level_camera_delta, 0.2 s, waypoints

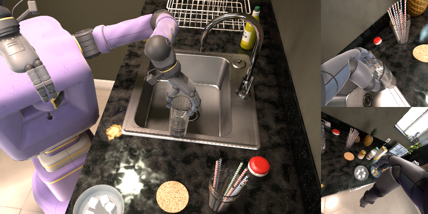R -283 416 443, 0 100 0, 60 0 -80, 83, tips 17 -11 104, 26 92 107, 7 92 107. L 57 615 536, -13 99 -10, -97 -11 23, 55, tips 17 -5 106, 26 -76 107, 7 -76 107. Camera 1700, -1 75 66, 100 1 0

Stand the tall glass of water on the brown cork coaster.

R500500500500500500500 L496495452499510500485t502473497i500525494m500514498
